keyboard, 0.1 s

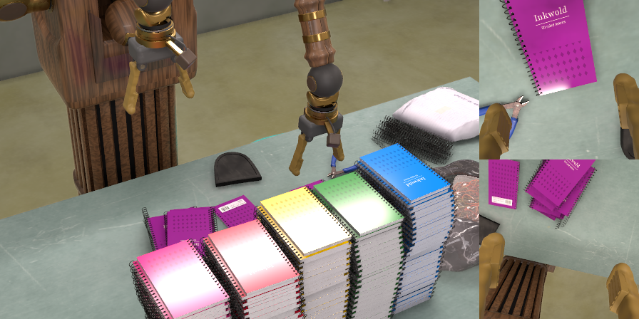R -136 749 1190, 0 100 0, -88 0 -48, 100. L 182 1018 1364, 0 100 1, -88 0 -47, 100. Camera 1108, 1 60 80, 100 -1 0

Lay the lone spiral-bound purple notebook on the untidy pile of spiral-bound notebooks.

L> f7
